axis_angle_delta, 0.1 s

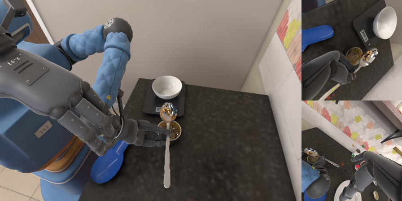R 540 -115 327, 0 0 -100, 100 0 0, 96, tips 17 -13 122, 29 106 124, 6 107 125, -18 107 121. L 647 40 103, 94 29 -16, 23 -23 94, 0, tips 16 -40 123, 24 -53 125, 6 -53 124, -13 -53 120. Camera 720 -222 549, -28 62 -74, 94 34 -6

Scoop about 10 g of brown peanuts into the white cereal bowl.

right position: 0.0 0.0 0.0; rotation: -0.84 -0.55 -0.01 0.1
left position: -0.7 4.0 1.9; rotation: -0.35 -0.06 0.94 4.3; gripper: 0.0; thumb: 0.4 -2.8 -1.3; index: -0.2 2.0 -1.0; middle: 0.0 0.7 -0.3; ring: 0.0 0.3 -0.1
